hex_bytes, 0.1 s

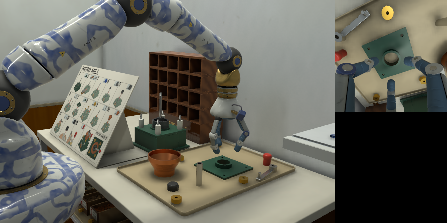R 172 327 934, 0 100 -1, -97 1 24, 59, tips 0 -37 147, 33 19 147, -32 19 147. Base. Camera 1219, 0 23 97, 100 -1 0

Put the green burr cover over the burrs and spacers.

8007FF8A5800800800951800800800800800800800800800800800800
